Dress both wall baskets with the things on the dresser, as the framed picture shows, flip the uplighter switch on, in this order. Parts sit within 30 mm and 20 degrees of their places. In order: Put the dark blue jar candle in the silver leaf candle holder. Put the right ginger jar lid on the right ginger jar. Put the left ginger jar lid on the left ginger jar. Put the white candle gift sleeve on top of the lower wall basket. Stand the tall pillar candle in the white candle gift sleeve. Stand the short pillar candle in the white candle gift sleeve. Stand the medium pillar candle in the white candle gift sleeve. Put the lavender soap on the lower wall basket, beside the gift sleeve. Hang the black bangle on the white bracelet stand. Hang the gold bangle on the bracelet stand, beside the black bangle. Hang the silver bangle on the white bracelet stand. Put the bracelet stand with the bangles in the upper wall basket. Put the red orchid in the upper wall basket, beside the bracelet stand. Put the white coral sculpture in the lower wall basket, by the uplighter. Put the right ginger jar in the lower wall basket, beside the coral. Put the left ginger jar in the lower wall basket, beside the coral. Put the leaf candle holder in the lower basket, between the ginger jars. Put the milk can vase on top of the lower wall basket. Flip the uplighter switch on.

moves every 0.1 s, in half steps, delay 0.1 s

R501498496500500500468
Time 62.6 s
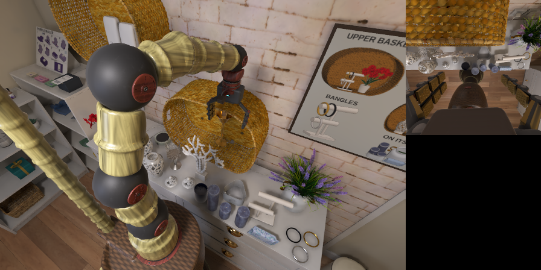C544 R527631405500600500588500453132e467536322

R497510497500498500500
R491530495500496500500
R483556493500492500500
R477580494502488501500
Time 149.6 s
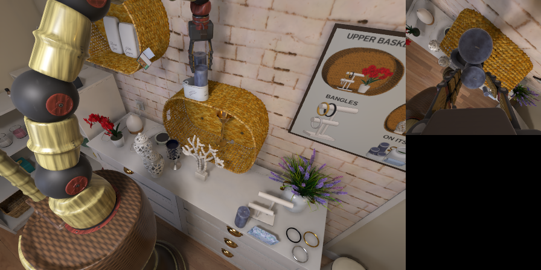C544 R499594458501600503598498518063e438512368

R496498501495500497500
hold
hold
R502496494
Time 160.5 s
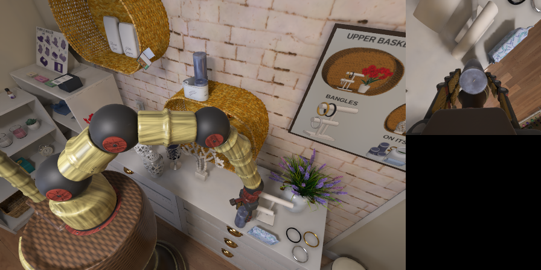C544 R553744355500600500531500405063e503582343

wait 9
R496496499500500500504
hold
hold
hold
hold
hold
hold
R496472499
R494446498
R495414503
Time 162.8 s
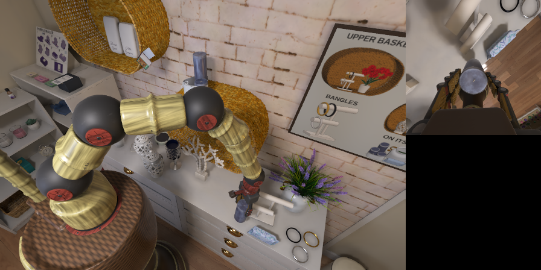C544 R550724356500600500532500405063e496564343

R436404539500492500500
R435406541500490500500
R439404543500490500500
R442404546501496498500
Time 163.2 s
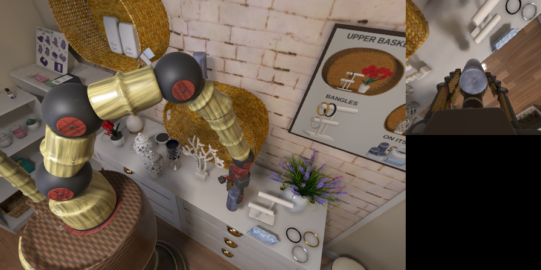C544 R538705363501600500538500407063e483546346

R447402550499502496500
R451402551500504494500
R454402554500504494500
R456402556502502494500
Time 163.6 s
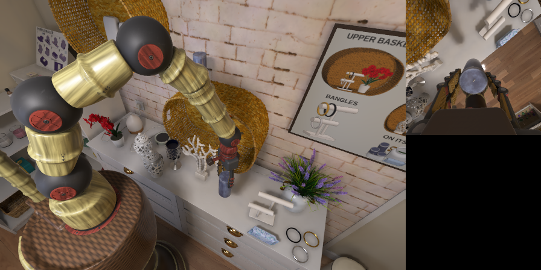C544 R527686373505600500538498408063e468531349

R456402556502502494500
R456400556500502494500
R456402556500502494500
R456400556502502492500
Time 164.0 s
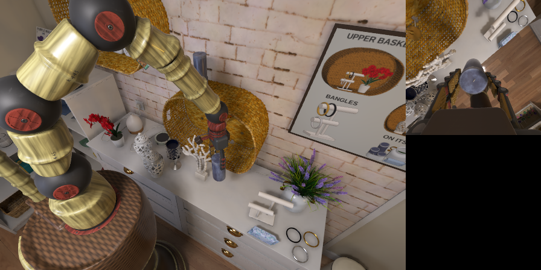C544 R518667385509600499536496407063e451519349

R456400556502502492500
R456400556500502494500
R456400556500502494500
R456402556502502494500
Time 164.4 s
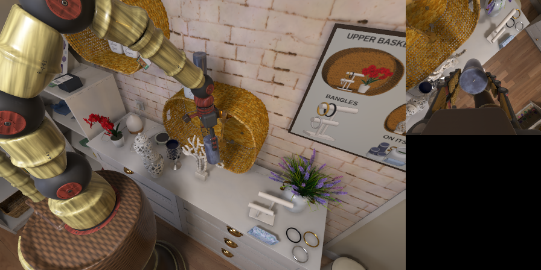C544 R509648396514599499535494406063e436511346

R456402556502502492500
R456402556500502492500
R458400557500502492500
R458400557502502494500
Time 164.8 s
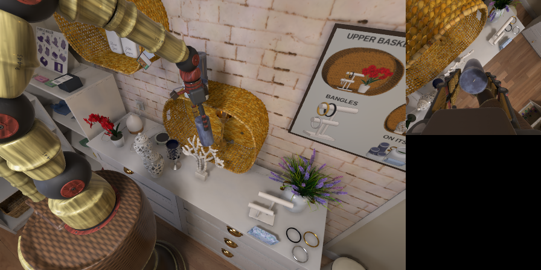C544 R500629408520598498533492406063e425505343

R458400557502502494500
R456400554500502494500
R458400555500502492500
R458400557502502492500
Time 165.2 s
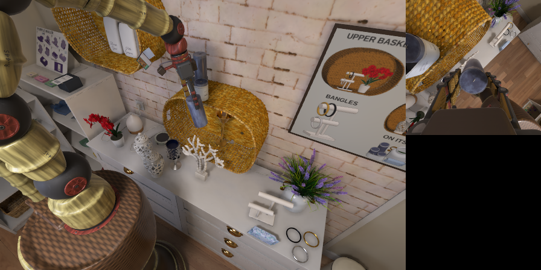C544 R491610419524597497531490405063e418503340

R458402555502502494500
R458402555502502494500
R458404555500504492500
R460410564501508490500
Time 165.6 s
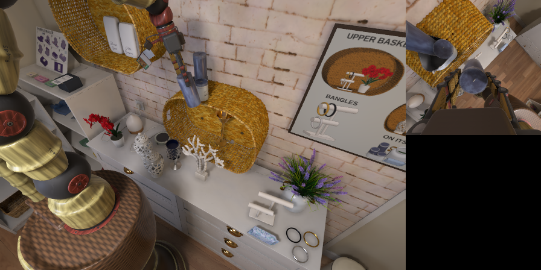C544 R482591431529596497529488405063e415501341

R462422573501510490500
R466440588500502494500
R471462598501494496500
R482486599501492498500
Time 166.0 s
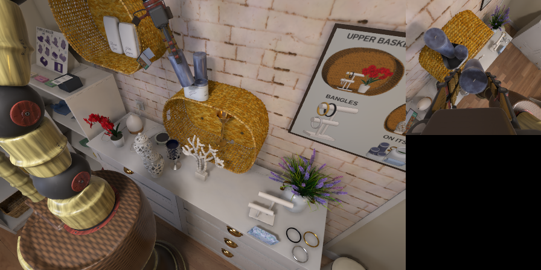C544 R473575447534594495524486404063e416502350

R491504589502492499500
R497512565502494499500
R499508541
R500500515
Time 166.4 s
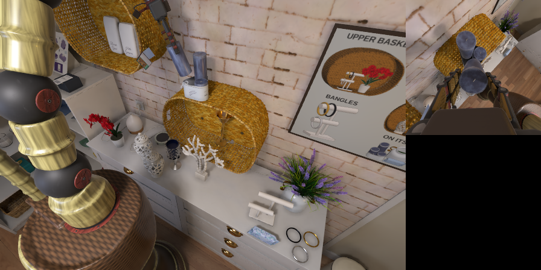C544 R470576466535594496528485405063e418507365

hold
hold
hold
hold
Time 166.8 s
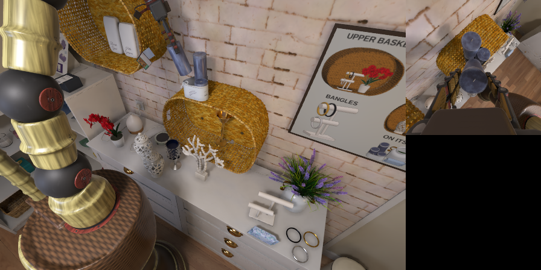C544 R470577469536593497529486405063e418508367

hold
R502496499
R505496497
hold
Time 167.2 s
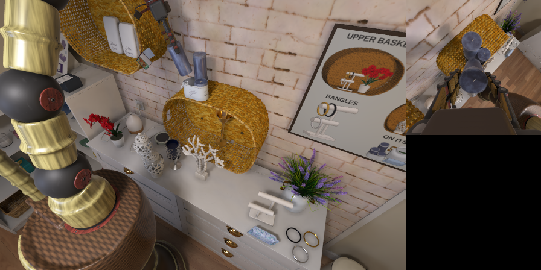C544 R470577469535593497529486405063e418508368

hold
hold
hold
R510506492
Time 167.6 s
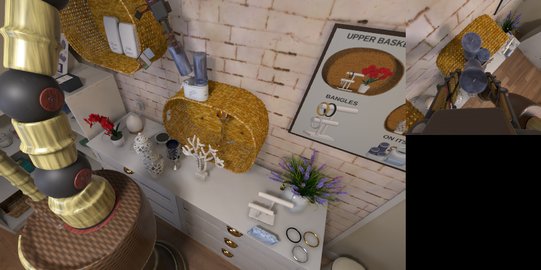C544 R471577469535593497529486405063e418508368

R519518491
R519526491
R512526493
R504518493499500498500
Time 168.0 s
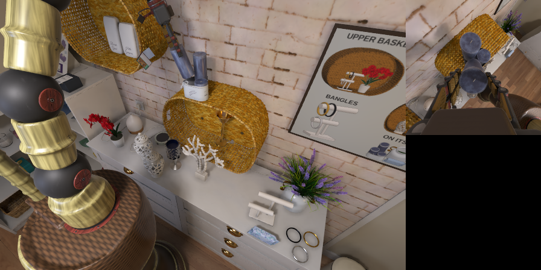C544 R473581469535593497529486405063e419508368

R502508494
R499504496
R499506496
R500506494
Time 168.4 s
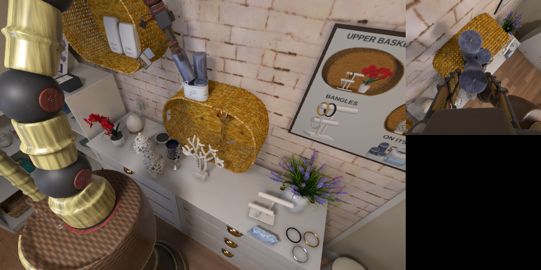C544 R474585468536593496529485405063e419509368

R502506494501500502500
R510502494501500513500
R520498495501502521500
R530498496499502527500
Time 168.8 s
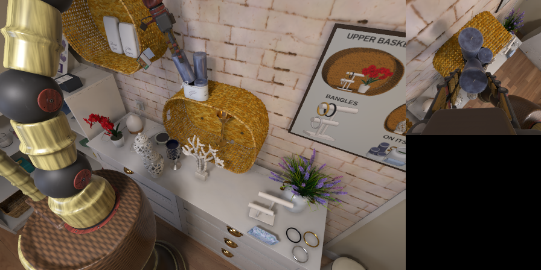C544 R474587468534594497529487405063e420509368

R536502495498502529500
R538506496500500529500
R535506495501500527500
R520502495500500516500
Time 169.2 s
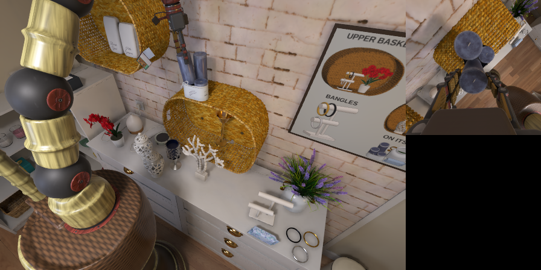C544 R481588468513599497531493405063e429512373

R508496494
hold
R495492495
hold
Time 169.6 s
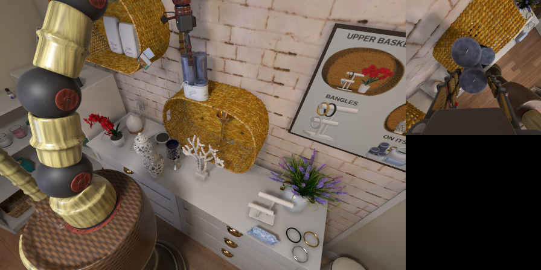C544 R484589468506600496531495405063e432514374

hold
hold
R502494494499502502500
R500494492
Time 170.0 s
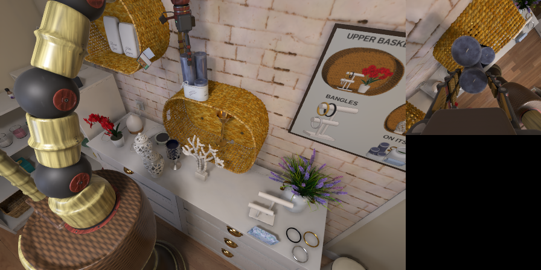C544 R483589468506600496531495405063e432514375

hold
hold
hold
R502510494
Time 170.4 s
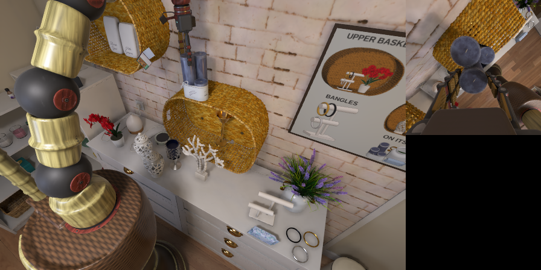C544 R483589468506600497530495405063e432514374

R502528494
R503542495
R503542495
R504544493
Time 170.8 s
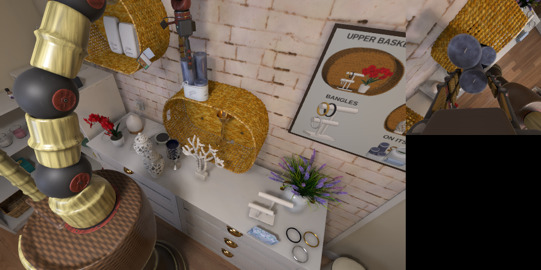C544 R484594468506600496530495405063e432514375

R502540492
R500530494
R500516494
R498506493
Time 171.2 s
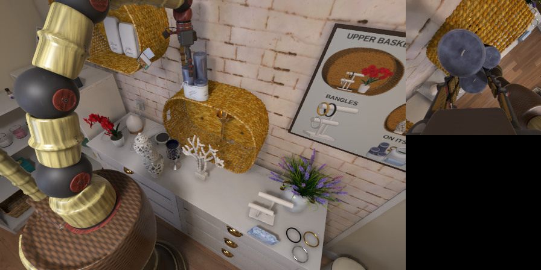C544 R484603468505600496530495405063e433516376

hold
hold
hold
R499498496500500500521
